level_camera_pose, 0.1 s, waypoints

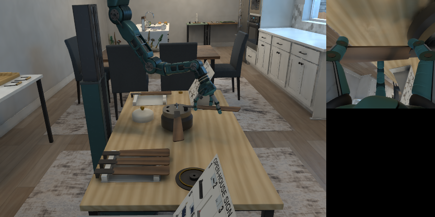R 242 556 1409, 18 96 20, -50 -9 86, 104, tips 0 -88 150, 67 39 152, -14 8 155. Base. Camera 723, -1 37 93, 100 3 0
R560639602518596520450491586104t500500500i500500500m500500500 B500500500

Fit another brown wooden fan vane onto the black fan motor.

R561640602518596523450489586090t500501500i495497501m512493495
